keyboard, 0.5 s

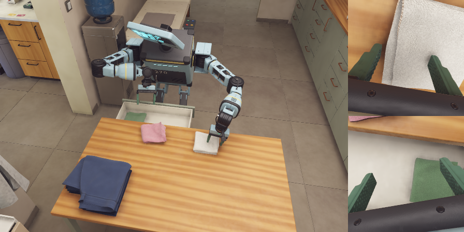R -193 1139 1314, -6 87 -49, -98 -16 -15, 98. L 246 1202 1020, -16 99 4, -97 -17 18, 72. Base. Camera 2033, 0 69 72, 100 0 0

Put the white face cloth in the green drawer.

L> f14 s1 l1
